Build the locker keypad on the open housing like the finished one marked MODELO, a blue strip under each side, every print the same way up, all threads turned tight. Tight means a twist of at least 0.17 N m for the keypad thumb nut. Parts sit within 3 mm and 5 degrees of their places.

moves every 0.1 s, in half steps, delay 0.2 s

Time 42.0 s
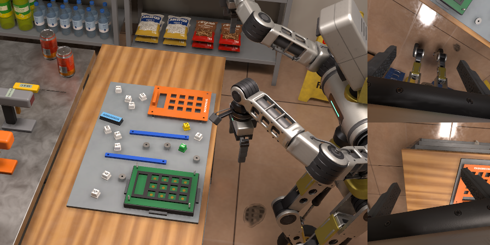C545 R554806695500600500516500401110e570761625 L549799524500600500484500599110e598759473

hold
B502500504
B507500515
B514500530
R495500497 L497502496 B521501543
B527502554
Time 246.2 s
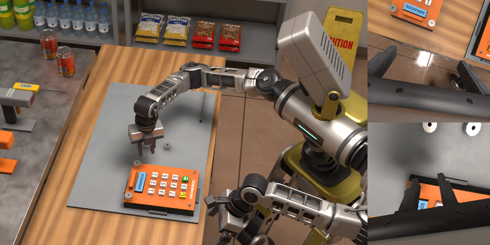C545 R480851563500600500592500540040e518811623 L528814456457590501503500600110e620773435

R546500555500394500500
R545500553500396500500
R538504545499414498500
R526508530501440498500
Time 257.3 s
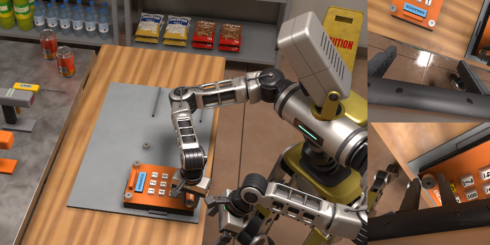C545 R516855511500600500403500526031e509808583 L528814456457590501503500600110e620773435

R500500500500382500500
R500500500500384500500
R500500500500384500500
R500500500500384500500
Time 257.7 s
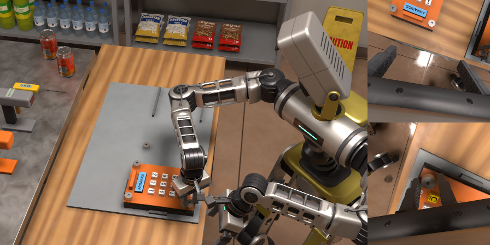C545 R516855511500600500420500441031e508806583 L528814456457590501503500600110e620773435

R500500500500384500500
R500500500500384500500
R500500500500384500500
R500500500500384500500
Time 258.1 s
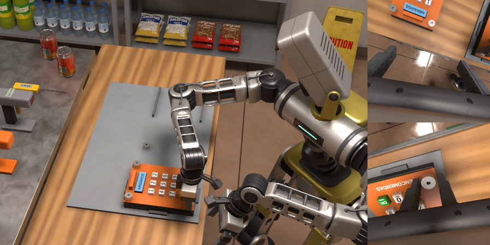C545 R516855511500600500495500400031e508805583 L528814456457590501503500600110e620773435

R500500500502384499500
R500500500502386499500
R500500500500398500500
R500500500500418500487
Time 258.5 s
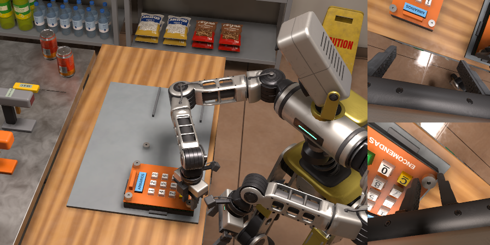C545 R516855511500600500574500433031e508803583 L528814456457590501503500600110e620773435

R500500500500460500500
R500500500500508500500
R500500500500560500500
R500500500500600500493
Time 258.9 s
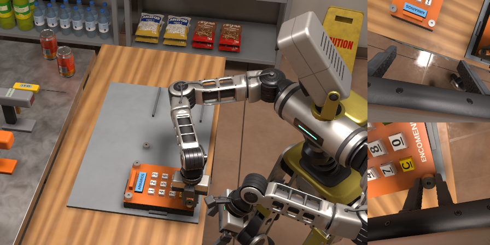C545 R516855511500600500599500485023e508803583 L528814456457590501503500600110e620773435

R499500498500614500504
R499500498500616500500e500500500
R500500500500616500500
R500500500500616500500
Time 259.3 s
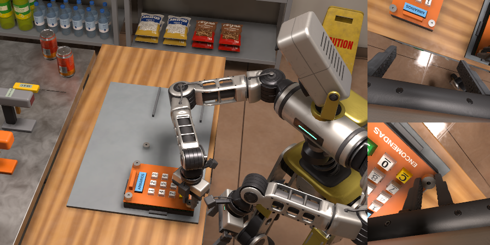C545 R516855511500600500570500429023e508804583 L528814456457590501503500600110e620773435

R500500500500618500500
R502500499500618500500
R502500499500616500500
R502500499500616500500
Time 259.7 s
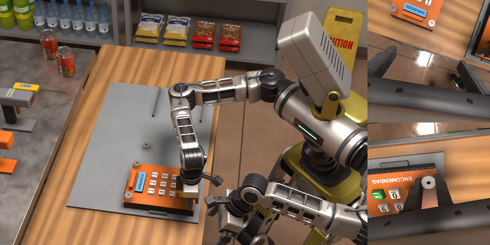C545 R516855511500600500488500401023e508804583 L528814456457590501503500600110e620773435

R501500498500618500500
R501500498500618500500
R499500498500616500500
R499500498500616500500
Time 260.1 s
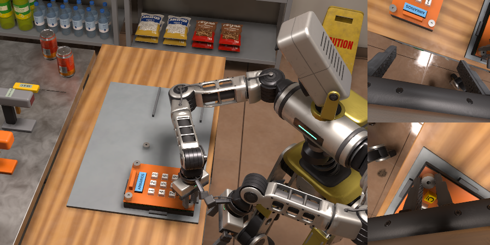C545 R516855512500600500415500447023e508806583 L528814456457590501503500600110e620773435

R499500498500618500500
R499500498500618500500
R499500498500616500500
R499500498500616500500
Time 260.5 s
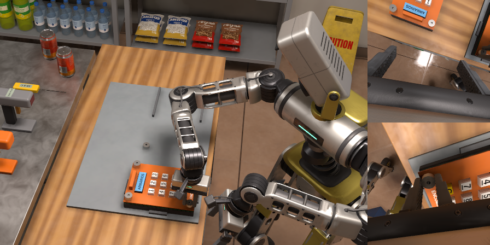C545 R516855512500600500405500532023e509808583 L528814456457590501503500600110e620773435

R498500499500618500500
R498500499501618502500
R498500499501616502500
R498500499500616500500e501504498
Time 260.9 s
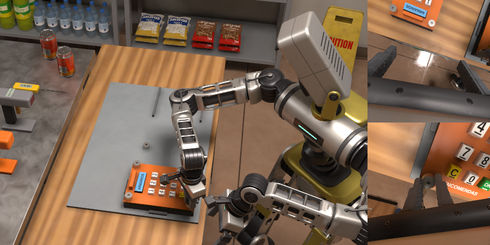C545 R516856512501600500466500594023e509811583 L528814456457590501503500600110e620773435

R498500499500618500500
R498500501500616500500
R498500501500604500500
R498500501500584500500
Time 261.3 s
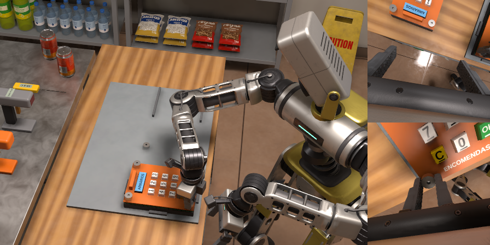C545 R516856511500600500551500586023e510813582 L528814456457590501503500600110e620773435

R498500501500550500500
hold
hold
hold
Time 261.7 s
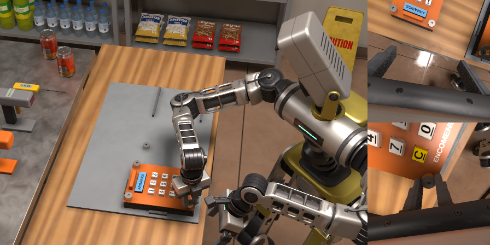C545 R516856511500600499591500541023e510815582 L528814456457590501503500600110e620773435

R498500501500490500510
R498500501501474502508
R500500500500436500500
R502500499500402500500
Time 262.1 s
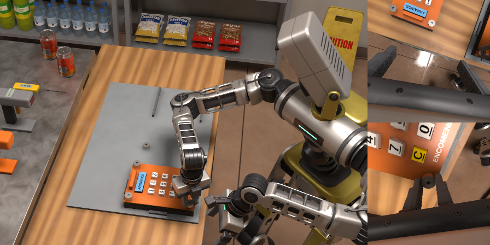C545 R516856511500600499591500542033e510815582 L528814456457590501503500600110e620773435

R500500500500386500500
R500500500500384500500
R500500500500384500500
R500500500500382500500
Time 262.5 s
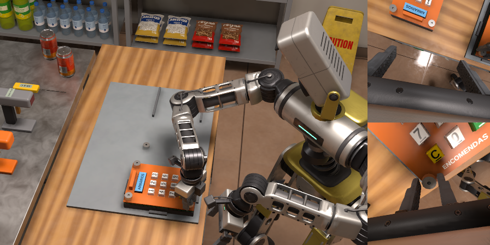C545 R516856511500600500546500589031e510813582 L528814456457590501503500600110e620773435

R500498500500382500500
R500500500500384500500
R500500500500384500500
R500500500498384501500
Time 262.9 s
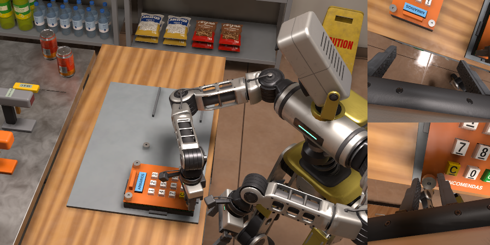C545 R516855511500600500460500592031e509810582 L528814456457590501503500600110e620773435

R500500500498384501500
R500500500500384500500
R500500500500382500500
R500500500500382500500
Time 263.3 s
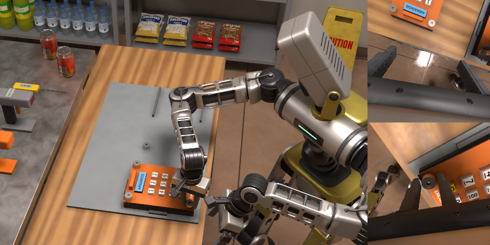C545 R516856511500600500404500527031e509808583 L528814456457590501503500600110e620773435

R500500500500384500500
R500500500500384500500
R500500500500384500500
R500500500500384500500
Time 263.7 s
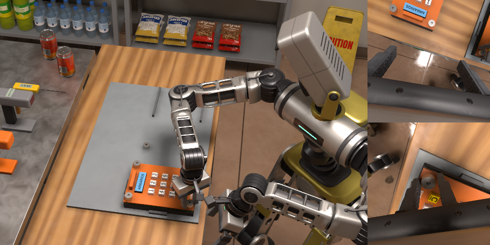C545 R516856511500600500419500442031e508806583 L528814456457590501503500600110e620773435

R500500500500382500500
R500500500500382500500
R500500500500384500500
R500500500500384500500
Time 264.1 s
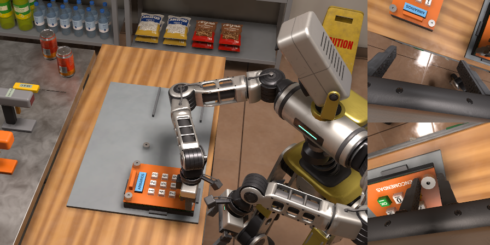C545 R516856511500600500494500400031e508805583 L528814456457590501503500600110e620773435

R500500500500384500500
R500500500500386500500
R500500500500396500500
R500500500500416500487
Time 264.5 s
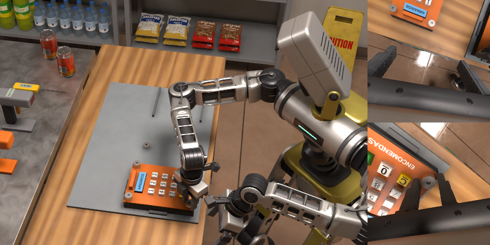C545 R516856511500600500574500432031e508803583 L528814456457590501503500600110e620773435

R500500500500460500500
R500500500500510500500
R500500500500560500500
R500500500500598500493
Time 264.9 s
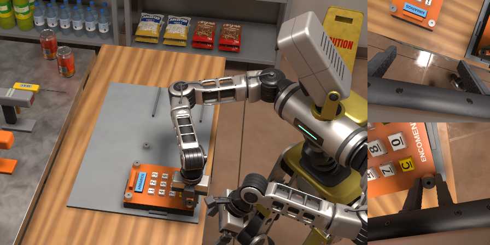C545 R516856511500600500599500484023e508803583 L528814456457590501503500600110e620773435

R500500500500614500504e500498500
R500500500500616500500
R500500500500618500500
R500500500500618500500
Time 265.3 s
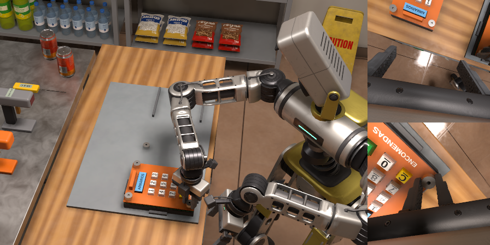C545 R516856511500600500570500428024e508803583 L528814456457590501503500600110e620773435

R500500500500616500500
R500500500500616500500
R500500500500618500500
R500500500500618500500
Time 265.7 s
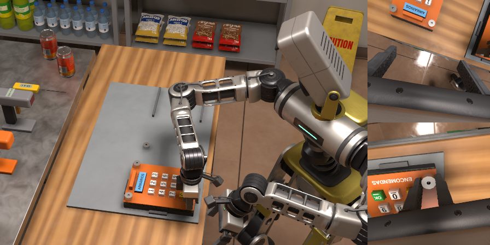C545 R516856511500600500488500401024e508804583 L528814456457590501503500600110e620773435

R499500498500616500500
R499500498500616500500
R499500498500618500500
R499500498500618500500
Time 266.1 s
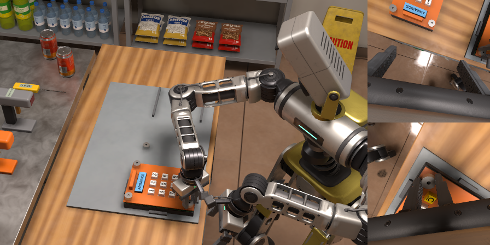C545 R516856512500600500415500447024e508806583 L528814456457590501503500600110e620773435

R499500498500616500500
R499500498500616500500
R500500500500618500500
R500500500500618500504
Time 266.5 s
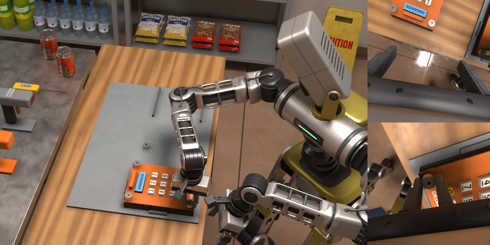C545 R516856511500600500405500532023e509809583 L528814456457590501503500600110e620773435

R500500500500616500500e501504502
R500500500500616500500
R500500500500616500500
R500500500500616500500
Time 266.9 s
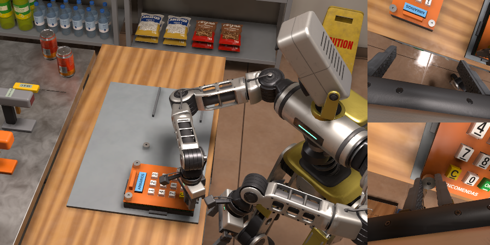C545 R516856511500600500466500594023e509810583 L528814456457590501503500600110e620773435

R502500499500618500500
R502500499500616500500
R499500498500602500500
R499500498500584500500
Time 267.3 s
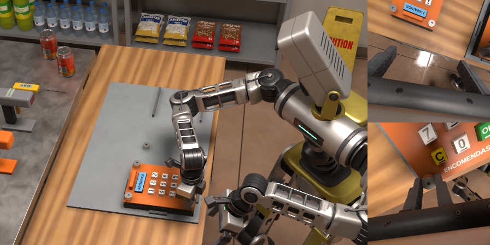C545 R516856512500600500552500585023e510813583 L528814456457590501503500600110e620773435

R499500498500550500500
R499500498500518500500
hold
hold
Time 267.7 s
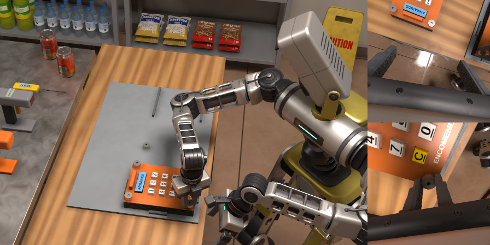C545 R516856512500600500592500540023e511815582 L528814456457590501503500600110e620773435

R499500498500488500510
R499500498500472500508
R499500498500436500500
R500500500500402500500
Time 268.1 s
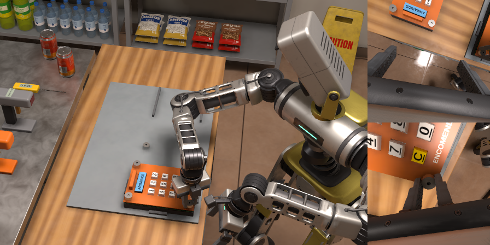C545 R516856512500600500591500542024e511815582 L528814456457590501503500600110e620773435

R501500502500386500500
R500500500500384500500
R500500500500384500500
R500500500500382500500
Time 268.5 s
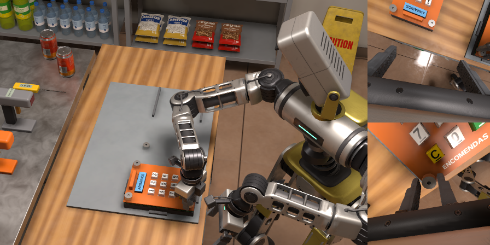C545 R516856511500600500547500588031e510813582 L528814456457590501503500600110e620773435

R500498500500382500500
R500500500500384500500
R500500500500384500500
R500500500500382500500
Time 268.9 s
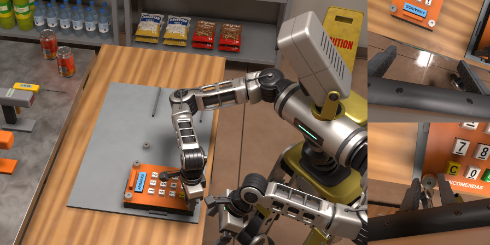C545 R516856511500600500460500592031e509810582 L528814456457590501503500600110e620773435

R500500500500382500500
R500500500500384500500
R498500501500384500500
R500500500499384498500
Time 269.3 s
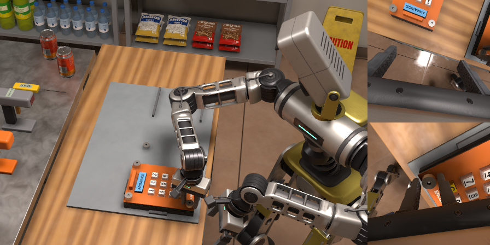C545 R516856511500600500404500527031e509808583 L528814456457590501503500600110e620773435

R500500500499384498500
R500500500500382500500
R500500500498382501500
R500500500500384500500
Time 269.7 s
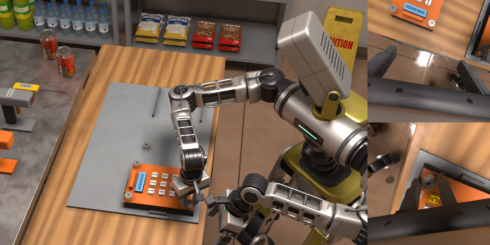C545 R516856511500600500418500442031e508806583 L528814456457590501503500600110e620773435

R500500500500384500500
R500500500500382500500
R500500500500382500500
R500500500500384500500
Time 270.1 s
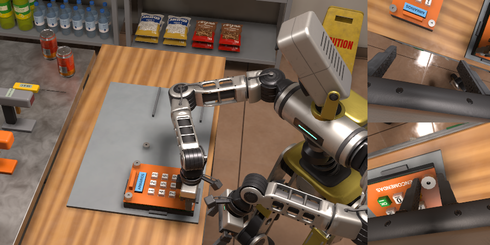C545 R516856511500600500494500400031e508805583 L528814456457590501503500600110e620773435

R500500500500384500500
R500500500500386500500
R500500500500396500500
R500500500500416500487
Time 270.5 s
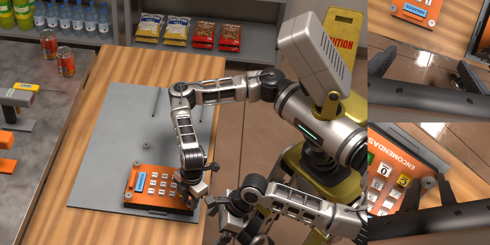C545 R516856511500600500574500433031e508803583 L528814456457590501503500600110e620773435

R500500500500460500500
R500500500500510500500
R500500500500560500500
R500500500500598500500e500500500
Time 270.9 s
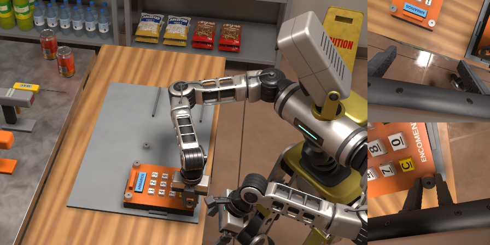C545 R516856511500600500599500485024e508803583 L528814456457590501503500600110e620773435

R500500500500614500493
R500500500500618500504
R500500500500618500500
R500500500500616500500
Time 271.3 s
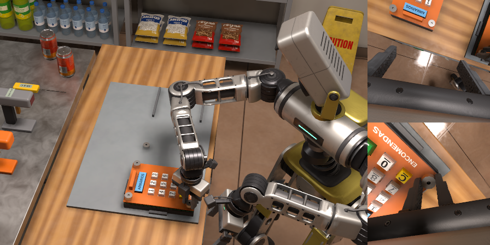C545 R516856511500600500570500429024e508803583 L528814456457590501503500600110e620773435

R500500500500616500500
R500500500500616500500
R500500500500618500500
R500500500500618500500
